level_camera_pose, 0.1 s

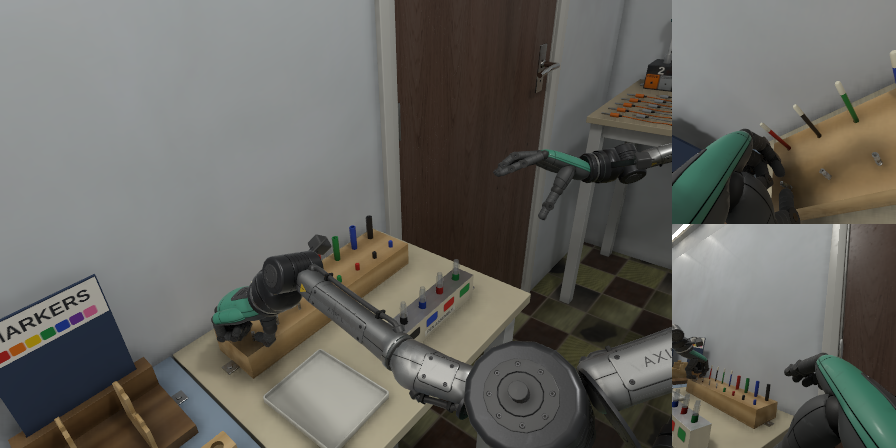R 327 469 855, -78 53 -34, -62 -70 35, 96, tips 15 -12 123, 21 106 124, 4 106 125, -13 107 122, -28 104 102. L -194 556 590, -9 99 5, 87 10 -48, 6, tips 17 -32 106, 18 -62 108, 6 -43 74, -10 -40 66, -21 -39 60. Base. Camera 610, -5 51 86, 100 10 0
R582617464422553466438430535096t500500500i500500500m500500500r500500500l500500500 L452639397491599505587510452006t500500500i500500500m500500500r500500500l500500500 B500500500

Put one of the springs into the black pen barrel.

L452639397491599505587510452001t500496500i500504500
